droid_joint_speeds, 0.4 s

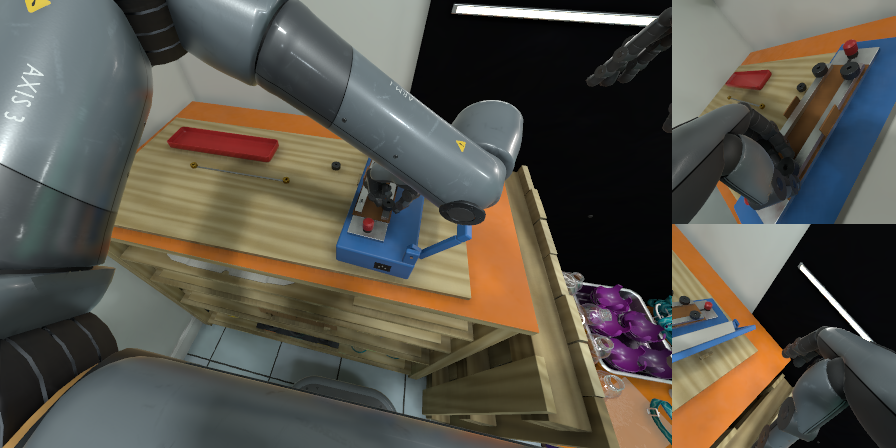R joints 47 92 -10 118 96 -84 28, 522 -303 320, 0 0 -100, 97 26 0, 96, tips 17 -13 122, 29 106 123, 6 107 125, -18 107 121. L joints 118 32 -99 114 96 -95 156, 472 -22 112, 0 0 -100, -55 -84 0, 18, tips 17 -29 123, 25 -64 124, 6 -63 124, -14 -43 56. Torso joints 595. Base. Camera 123 14 482, 59 12 -80, 19 -98 0

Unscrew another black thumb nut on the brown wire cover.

[0.03, -0.01, -0.01, -0.01, 0.00, -0.02, 0.00, 0.00, 0.000, 0.000, 0.000, 0.000, 0.000, 0.000, 0.000, 0.000, 0.000, 0.000, 0.000, 0.000, 0.00, 0.39, -0.14, 0.53, -0.75, 0.50, -0.85, 0.74, 0.000, 0.011, 0.000, 0.000, -0.011, 0.001, 0.000, -0.010, 0.001, 0.000, 0.000, 0.000, -0.003, 0.000, 0.000, 0.000]
